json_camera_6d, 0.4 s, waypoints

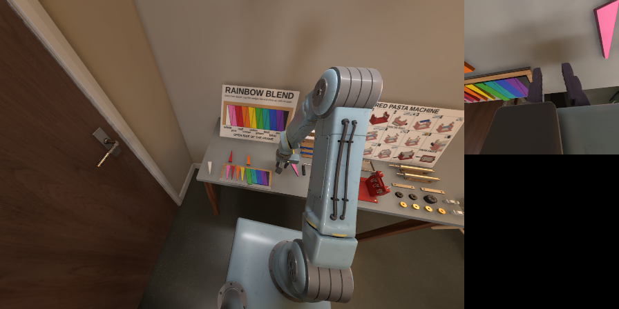R 241 54 801, 0 60 80, 98 14 -10, 29. Camera 724, 0 -60 -80
{"arm": {"position": [0.241, 0.054, 0.801], "rotation": [0.176, -0.787, 0.592, 0.984, 0.142, -0.104], "gripper": 0.029}}

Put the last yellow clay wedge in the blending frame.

{"arm": {"position": [0.337, 0.017, 0.846], "rotation": [0.202, -0.786, 0.584, 0.979, 0.160, -0.123], "gripper": 0.029}}
